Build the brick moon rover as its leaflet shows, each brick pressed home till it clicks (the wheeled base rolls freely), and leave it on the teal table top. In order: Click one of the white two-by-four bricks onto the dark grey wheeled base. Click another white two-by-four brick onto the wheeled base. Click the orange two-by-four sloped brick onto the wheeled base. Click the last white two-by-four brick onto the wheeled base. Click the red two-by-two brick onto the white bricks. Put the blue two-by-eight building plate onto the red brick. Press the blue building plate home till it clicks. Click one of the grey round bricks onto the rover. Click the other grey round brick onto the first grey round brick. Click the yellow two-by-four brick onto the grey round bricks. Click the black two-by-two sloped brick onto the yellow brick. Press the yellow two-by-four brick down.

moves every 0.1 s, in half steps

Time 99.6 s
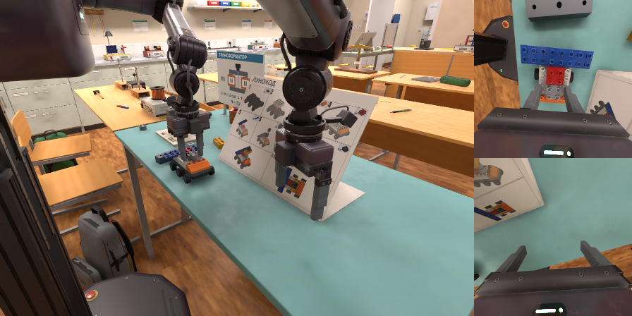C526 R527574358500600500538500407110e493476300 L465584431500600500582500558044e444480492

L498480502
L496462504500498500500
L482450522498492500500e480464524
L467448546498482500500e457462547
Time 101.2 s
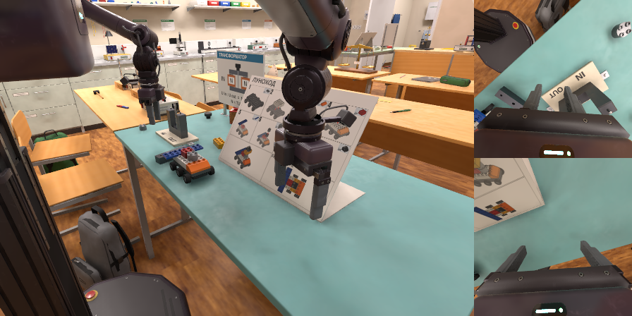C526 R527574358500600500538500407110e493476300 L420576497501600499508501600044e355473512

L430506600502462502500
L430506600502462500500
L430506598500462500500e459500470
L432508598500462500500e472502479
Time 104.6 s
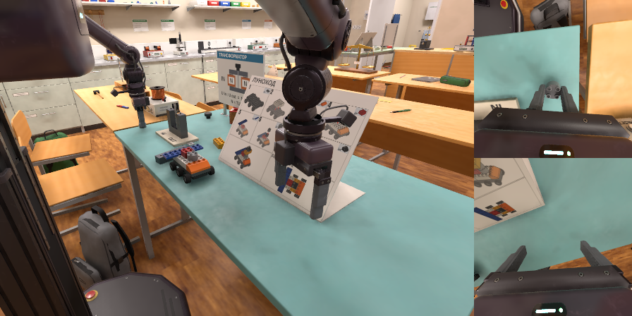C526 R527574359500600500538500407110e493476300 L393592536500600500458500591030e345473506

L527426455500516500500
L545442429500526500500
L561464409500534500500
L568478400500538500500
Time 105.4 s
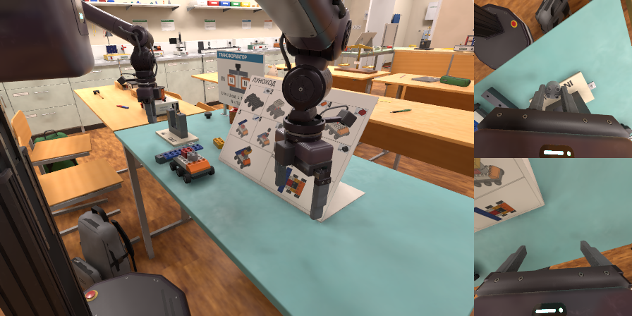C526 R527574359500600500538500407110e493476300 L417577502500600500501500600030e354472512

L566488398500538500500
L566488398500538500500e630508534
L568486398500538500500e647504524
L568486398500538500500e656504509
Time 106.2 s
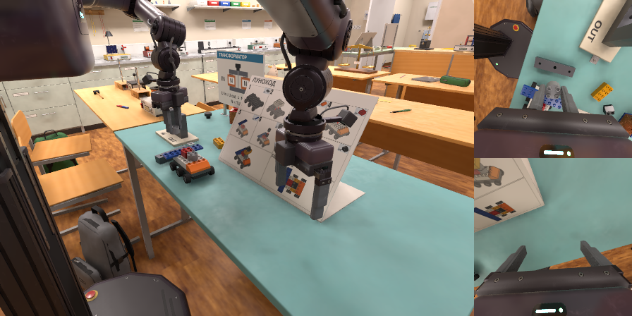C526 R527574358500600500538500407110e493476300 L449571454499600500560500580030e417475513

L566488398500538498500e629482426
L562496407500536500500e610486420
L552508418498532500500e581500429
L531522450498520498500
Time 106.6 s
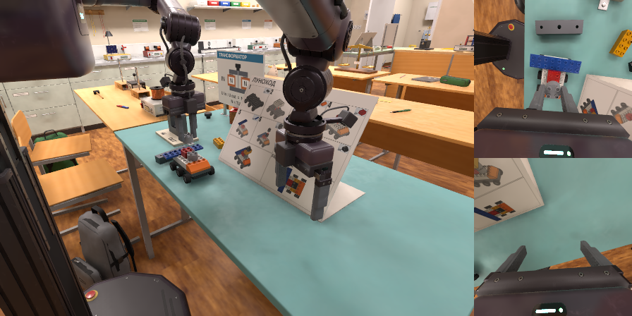C526 R527574358500600500538500407110e493476300 L463571433499600500580500560030e441473496

L510530483
L500520498
L498506502
L498500502500500500500
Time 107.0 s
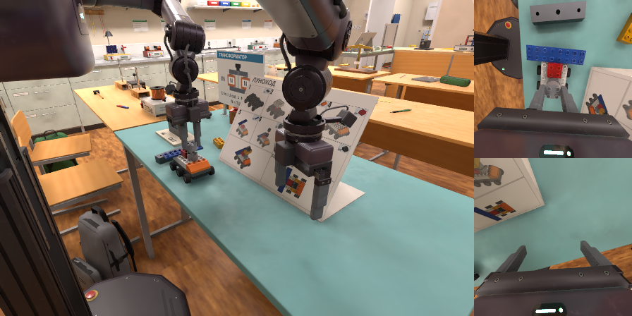C526 R527574358500600500538500407110e493476300 L465575430500600500581500558030e444476494

hold
L498500500
L498506500
L496510500
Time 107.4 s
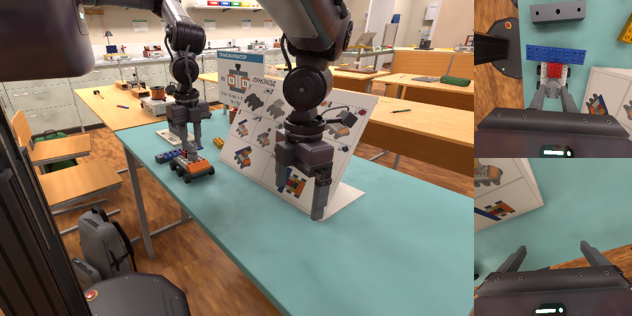C526 R527574358500600500538500407110e493476300 L465576430500600500582500558030e444476494

L496508502
hold
hold
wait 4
L496498502
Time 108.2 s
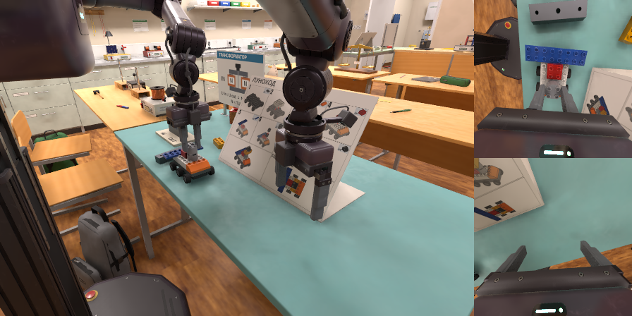C526 R527574358500600500538500407110e493476300 L465577430500600500582500558030e444477494

hold
hold
hold
L498504500
L498508500
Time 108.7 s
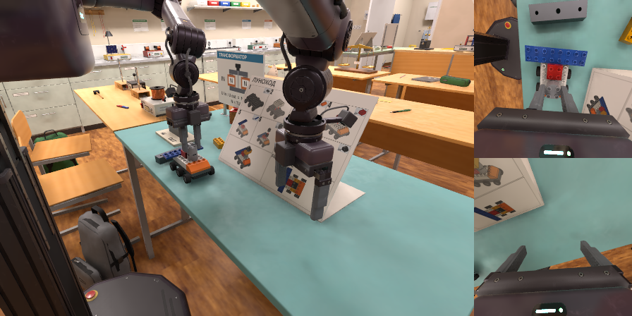C526 R527574358500600500538500407110e493476300 L465578431500600500581500558030e444477494

L498510500
L496514500
L496518502
L496518502
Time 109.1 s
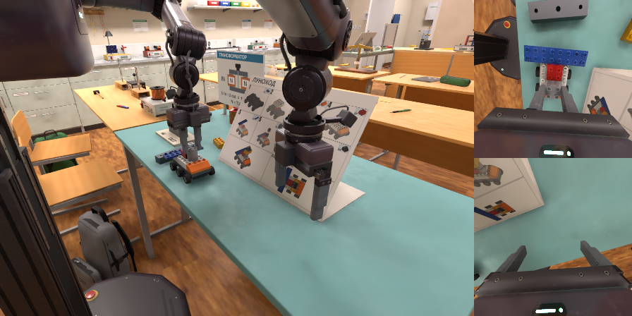C526 R527574358500600500538500407110e493476300 L465579430500600500582500558030e444478493

hold
hold
L494510505
L494502505
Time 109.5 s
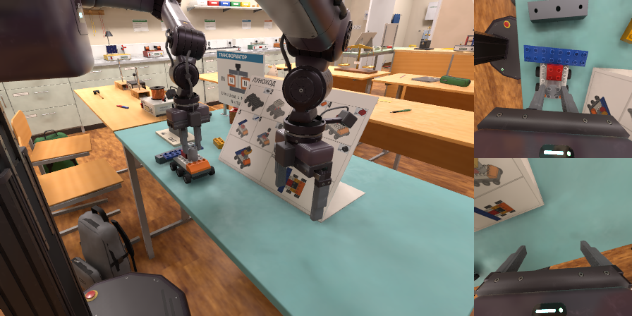C526 R527574358500600500538500407110e493476300 L465579430500600500582500558030e444478494

L494500503
hold
hold
hold
hold
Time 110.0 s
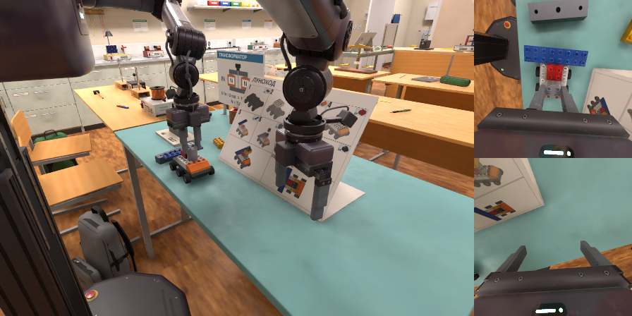C526 R527574358500600500538500407110e493476300 L465579431500600500581500558030e443478494

L498500500500500500514
hold
hold
hold
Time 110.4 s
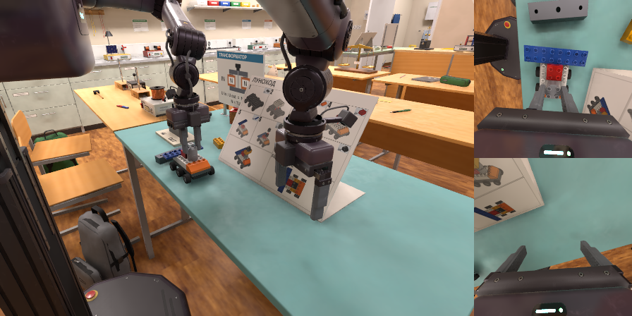C526 R527574358500600500538500407110e493476300 L465579431500600500581500558032e443478494

hold
hold
L498488502
L498472502
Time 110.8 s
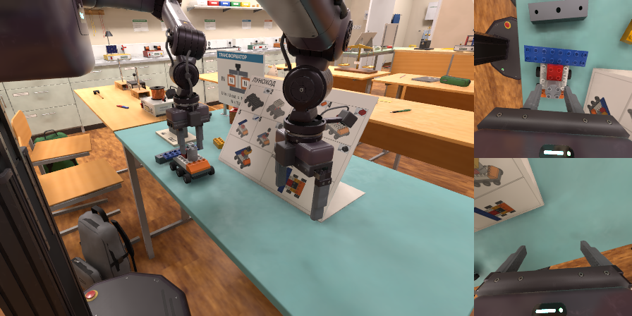C526 R527574358500600500538500407110e493476300 L465578431500600500581500558044e443478494

L501458514500502500500
L508450539500504500500
L517466569500508500500
L526498596500512500500e452478543
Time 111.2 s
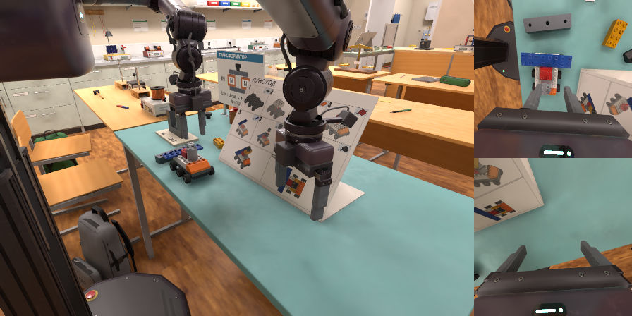C526 R527574358500600500538500407110e493476300 L467569436500600500583500556044e438472500

L532520611500514500500e452488539
L534524613500514500500e455498535
L532524613500514500500e461500528
L530526613500514500500e470502519
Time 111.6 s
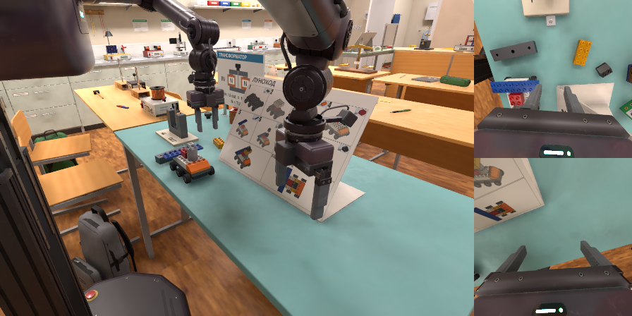C526 R527573358500600500538500407110e493475300 L474573461500600500588500547044e427470508

L529528605500512500500e483506510
L528532594502510498500e494510505
L519538568502508498500e504514498
L508538533
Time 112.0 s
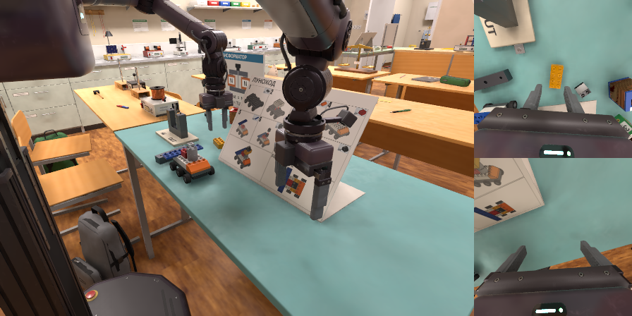C526 R527574358500600500538500407110e493476299 L482582484500600500592500538044e424472510

L501528510500502500500
L500512500
hold
hold
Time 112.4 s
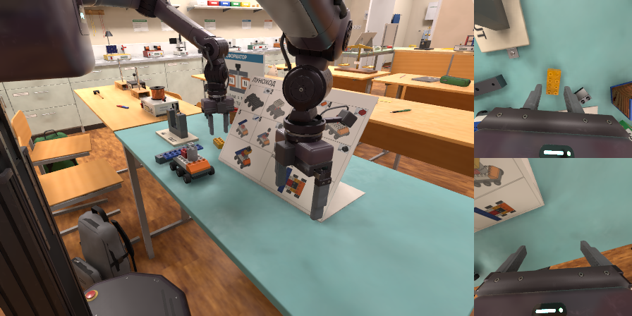C526 R527574358500600500538500407110e493476299 L482586486500600500593501538044e425474509

hold
L498508500
L498520500
L498532500
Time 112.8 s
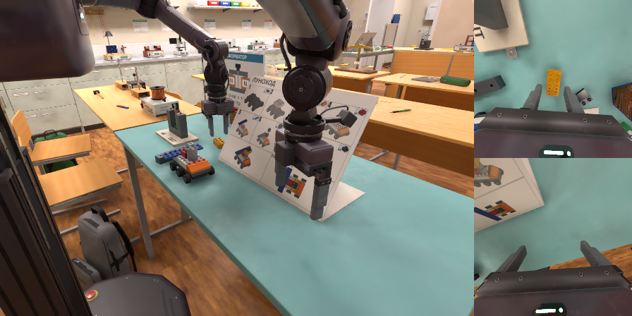C526 R527574358500600500538500407110e493476299 L482588486500600500593500538044e426475509

L498540500
L498534500
L496524500502500498460
L496512500502500498460
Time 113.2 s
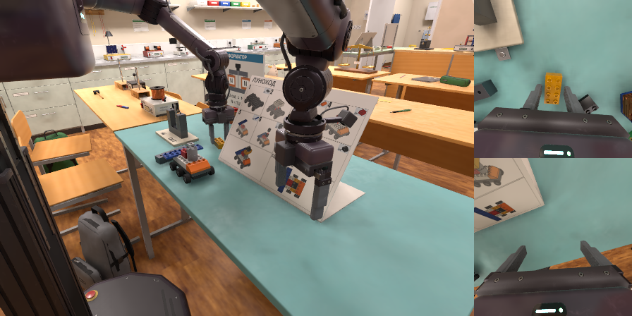C526 R527574358500600500538500407110e493476299 L482596486500600500593500538044e427479507

L498502498500500500460
hold
L498498500500500500460
L498500500500500500469
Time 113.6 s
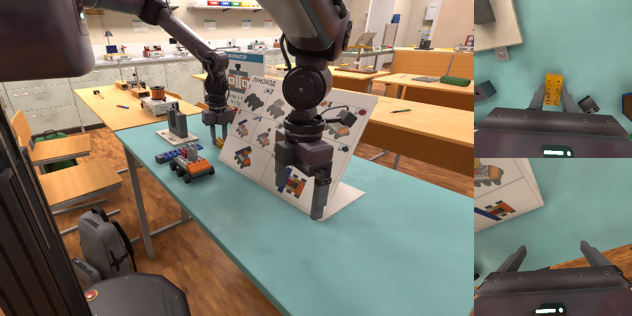C526 R527574358500600500538500407110e493476299 L482596486500600500593500538031e428480507

L498496500
L498484500
L498466498500502500500
L493444489500508500500e495466507
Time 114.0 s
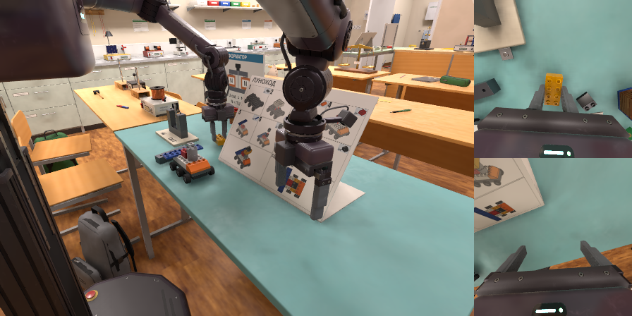C526 R527574358500600500538500407110e493476299 L482591485500600500593500536031e427478508

L489430475500516500500e495460507
L482432448500536500500e498462502
L474440422500554500500e508466495
L470454409500562502500e523472486
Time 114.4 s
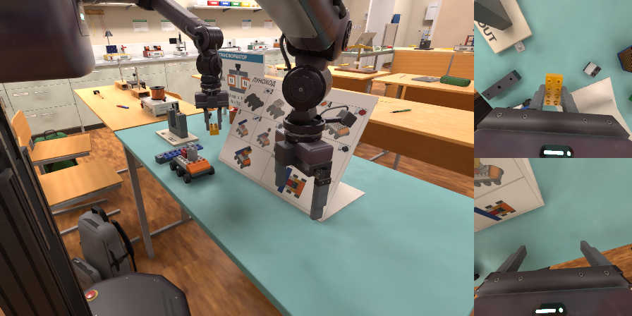C526 R527574358500600500538500407110e493476299 L478577472501600501600499505031e426469509

L467464403500568502500e532478478
L467470399498570500500e541478469
L467470401498570500500
L467470401500570500500
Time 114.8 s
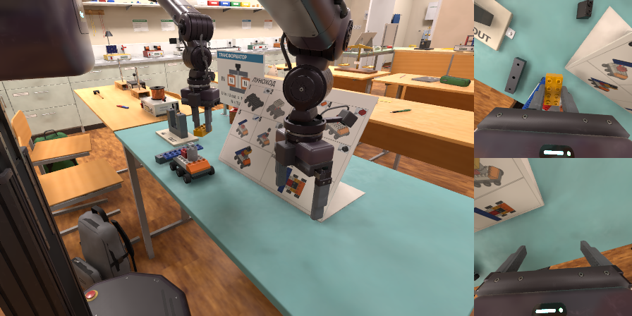C526 R527574358500600500538500407110e493475300 L471570450500600500588500452031e433463503

L467472401500568500500
L470482411500562500500
L474496426500552500500
L483514458498530500500
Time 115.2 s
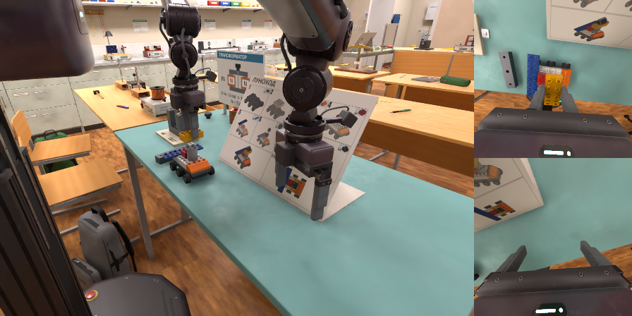C526 R527574358500600500538500407110e493475300 L465567431500600501559500419031e444461493

L493526487498510500500
L496520500
L498506500500500500500
Le505494491
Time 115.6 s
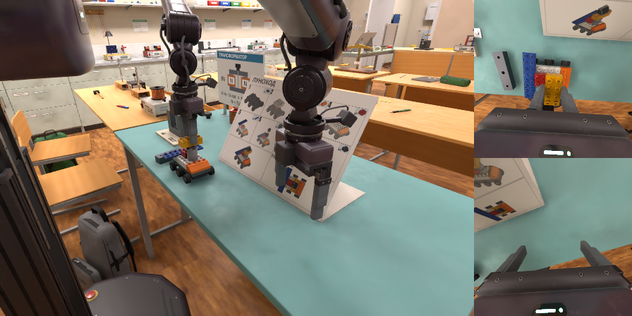C526 R527574359500600500538500407110e493475300 L465571431500600500558500418031e446464491

hold
hold
L498504502
L498510502
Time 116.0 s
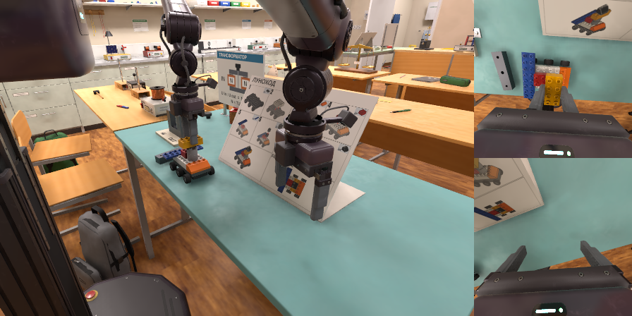C526 R527574358500600500538500407110e493476300 L465571430500600500558500418031e446463490

L498508502
hold
hold
L496502500
L496508500
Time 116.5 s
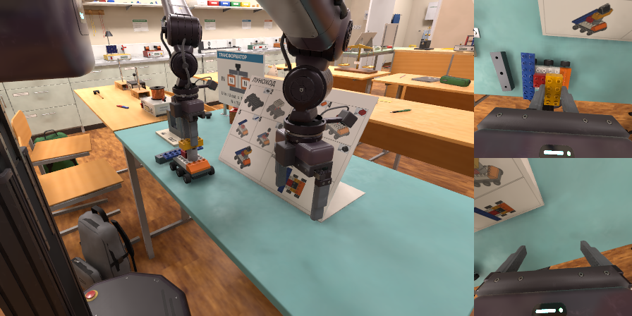C526 R527574358500600500538500407110e493476300 L465573430500600500558500418031e446464490

L498510500
L496516502
L496522502
L496526504
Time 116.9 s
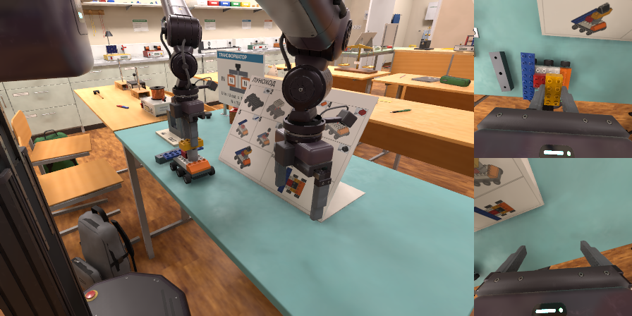C526 R527574358500600500538500407110e493476300 L465573430500600500558500418031e447464490

L494526505
hold
L496510504
L496502504
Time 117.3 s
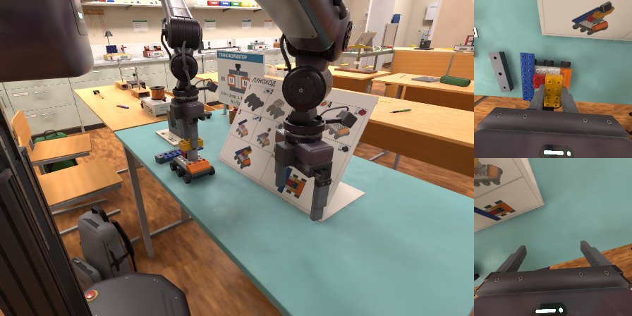C526 R527574358500600500538500407110e493476300 L465574430500600500558500418031e447465490

L496500502
hold
hold
hold
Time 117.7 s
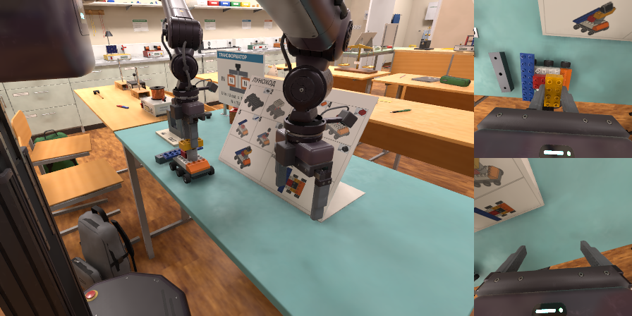C526 R527574358500600500538500407110e493476300 L465574431500600500558500418031e447465490

L496500500
L496502500
L496508500
L496512500
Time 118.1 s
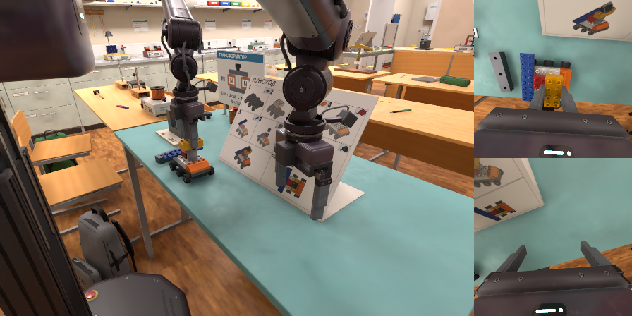C526 R527574358500600500538500407110e493476300 L465574431500600500558500418031e447465490

L496516500
L496518500
L494522503
L494526505
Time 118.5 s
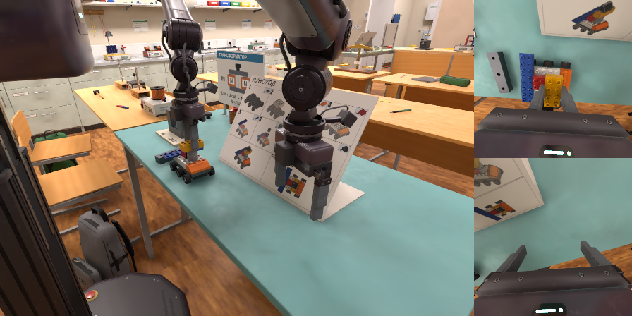C526 R527574358500600500538500407110e493476300 L465575430501600500558500418031e447466490

hold
L492524505
L492512505
L492502505
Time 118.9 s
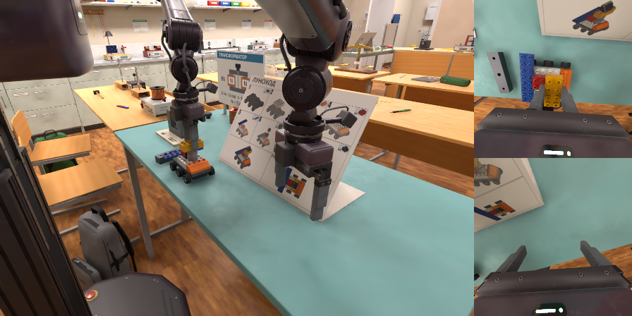C526 R527574358500600500538500407110e493476300 L465575430501600500558500418031e447466490

L494498503
hold
hold
hold
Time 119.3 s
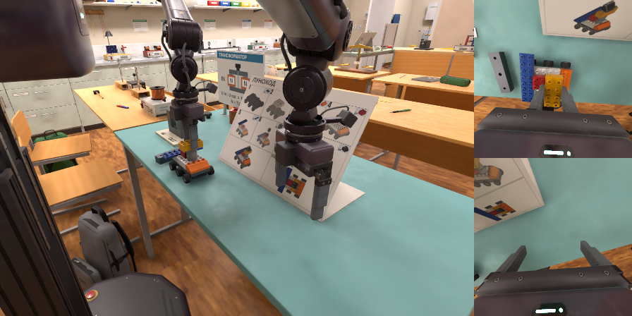C526 R527574358500600500538500407110e493476299 L465575431500600500558500418031e446466490

hold
L498498500500500500513
hold
hold
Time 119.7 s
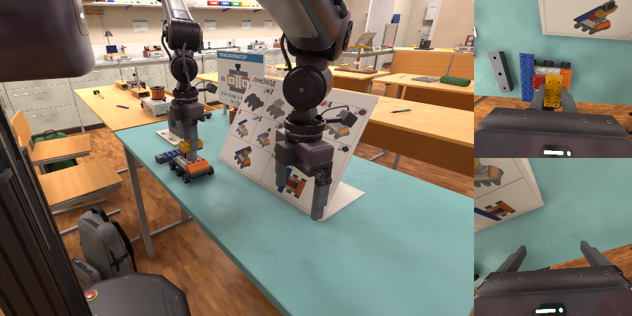C526 R527574358500600500538500407110e493476300 L465575431500600500558500418031e447466490

hold
hold
hold
L498500502
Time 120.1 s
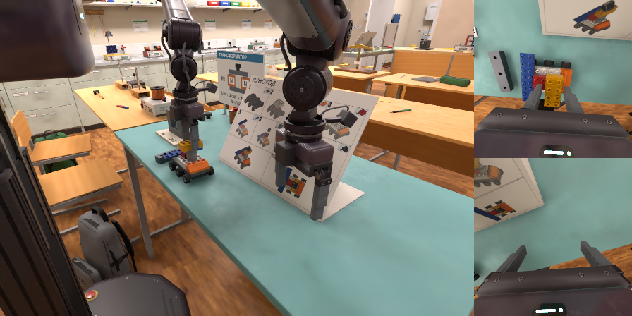C526 R527574358500600500538500407110e493476300 L465575431500600500558500418044e447466490

L498490502
L498472502
L501454510498492500500
L506442521498478502503e475464525
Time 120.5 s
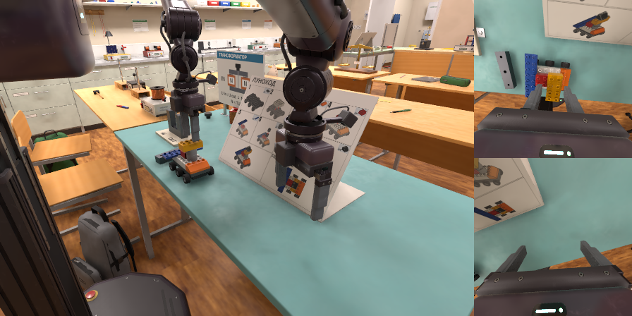C526 R527574358500600500538500407110e493476300 L465567432500600499562500421044e445463492

L518458540496458504500e469476529
L528494559493438507500
L534516571490426505500
L534522575490424505500
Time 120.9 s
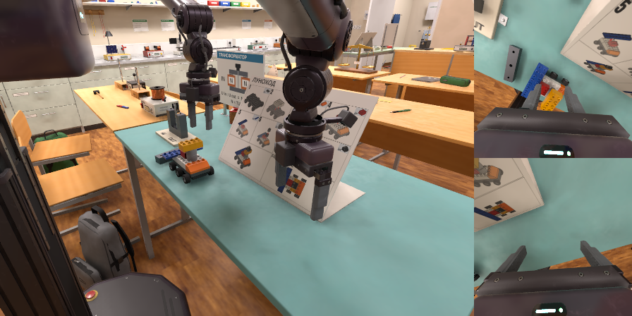C526 R527574358500600500538500407110e493476300 L472566445497600493592500460047e435462501

L536520573490424503500
L538520570490424501500e459524531
L538520572490426499500e462522524
L538518572490426499500e463524526
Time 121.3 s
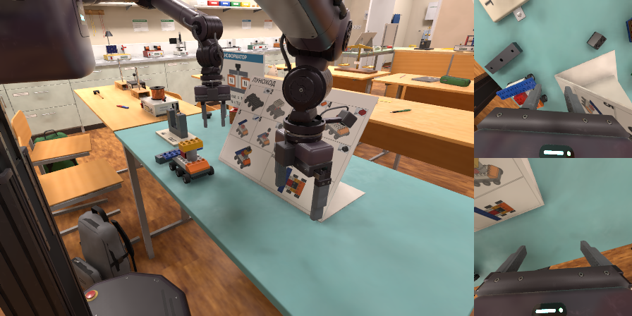C526 R527574358500600500538500407110e493476299 L482571462503599484598500518047e425468509

L540518570490424497500e468524520
L546522570491424495500e477526512
L553520565493426493500e487530507
L559520560493424491500e494528501
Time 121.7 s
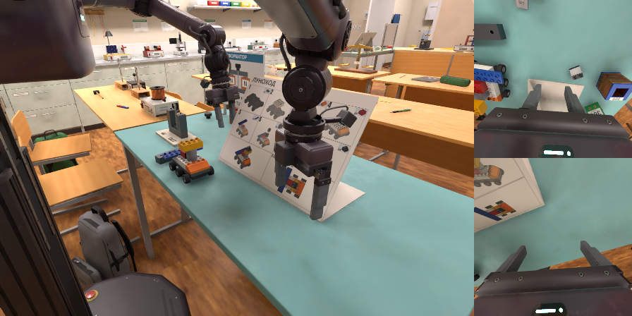C526 R527574359500600500538500407110e493476299 L491575475514597483577500564047e419473512

L560522552493428491500
L557530546495436492500
L539538530497456494500
L519536512500478496500
